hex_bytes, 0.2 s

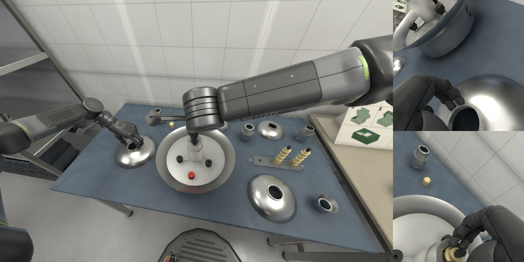R -16 348 290, -1 100 -1, -7 1 100, 19, tips 15 30 124, 24 63 125, 6 65 124, -10 43 56, -22 42 51. L -324 507 383, 2 100 0, -98 2 18, 56, tips 15 -11 124, 24 -82 126, 6 -82 126, -10 -40 66, -22 -39 59. Base. Head 10 39. Camera 557, -2 74 68, 100 2 0

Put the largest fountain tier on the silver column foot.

800800800800800800BFA7FE7B380C8058388088008338088008008008008008008008008008008008009497FF8187F37F57FD7F48008077F1800800800800800800800800800800800
